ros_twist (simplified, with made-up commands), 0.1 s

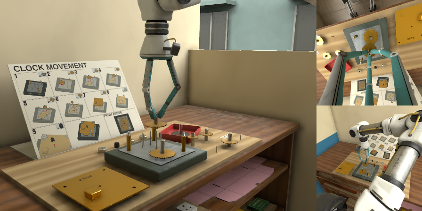R 548 5 144, 1 0 -100, 71 70 0, 7, tips 0 -9 199, 10 6 200, -8 5 200. Base. Camera 31 577 320, 65 -73 -20, -75 -67 0

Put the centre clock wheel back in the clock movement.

twist: {linear: {x: 0.006, y: -0.007, z: -0.030}, angular: {x: 0.00, y: 0.00, z: 0.00}}
gripper: {position: 0.000}
thumb: {thumb_x: 0.000, thumb_y: 0.000, thumb_z: 0.000}
index: {index_x: 0.000, index_y: 0.000, index_z: 0.000}
middle: {middle_x: 0.000, middle_y: 0.000, middle_z: 0.000}
cmd_vel: {linear: {x: 0.000, y: 0.000}, angular: {z: 0.00}}
